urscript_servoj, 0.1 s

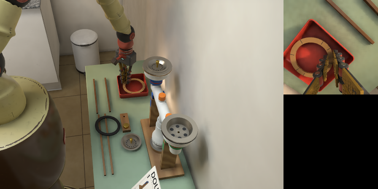R joints -40 43 38 72 -1 27 -3, 497 387 35, 0 -1 -100, -68 73 0, 11. Torso joints 419. Camera 351 -675 1011, 15 69 -71, 98 -19 2
servoj([-0.6933, 0.7464, 0.6703, 1.2605, -0.0088, 0.4661, -0.0494])
rq_move(233)
set_torso([0.419])

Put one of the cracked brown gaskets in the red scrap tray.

servoj([-0.6932, 0.7638, 0.6732, 1.2508, -0.0088, 0.4560, -0.0495])
rq_move(207)
